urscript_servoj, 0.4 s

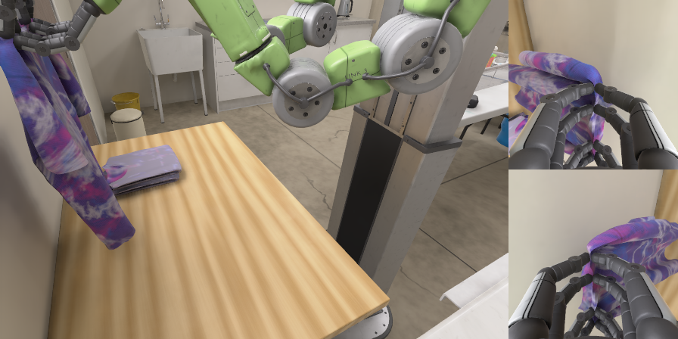R joints -18 2 64 75 139 104 -26, 661 -50 459, 81 11 -57, -57 -7 -82, 0, tips 18 -10 145, 18 5 142, -18 6 143, -18 -8 144. L joints -23 14 41 93 15 -119 -124, 647 69 457, 81 10 -57, 57 7 82, 0, tips 18 9 145, 18 -7 143, -18 -7 143, -18 8 144. Torso joints 806. Base. Camera 493 528 518, -27 -78 -57, -95 32 1
servoj([-0.3107, 0.0302, 1.1214, 1.3136, 2.4222, 1.8219, -0.4548]) # right
rq_move(255) # right
set_thumb([0.018, -0.010, 0.145]) # right
set_index([0.018, 0.005, 0.142]) # right
set_middle([-0.018, 0.006, 0.143]) # right
set_ring([-0.018, -0.008, 0.144]) # right
servoj([-0.4056, 0.2457, 0.7216, 1.6167, 0.2684, -2.0735, -2.1689]) # left
rq_move(255) # left
set_thumb([0.018, 0.009, 0.145]) # left
set_index([0.018, -0.007, 0.143]) # left
set_middle([-0.018, -0.007, 0.143]) # left
set_ring([-0.018, 0.008, 0.144]) # left
set_torso([0.806])
set_base([0.000, 0.000, 0.0000])

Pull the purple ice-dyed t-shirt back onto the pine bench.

servoj([-0.3106, 0.0297, 1.1212, 1.3143, 2.4225, 1.8210, -0.4545]) # right
set_thumb([0.018, 0.013, 0.131]) # right
set_index([0.018, -0.023, 0.125]) # right
set_middle([-0.018, -0.025, 0.123]) # right
set_ring([-0.018, 0.023, 0.124]) # right
set_thumb([0.018, -0.014, 0.131]) # left
set_index([0.018, 0.023, 0.124]) # left
set_middle([-0.018, 0.024, 0.124]) # left
set_ring([-0.018, -0.023, 0.124]) # left
set_base([0.000, 0.000, 0.0002])
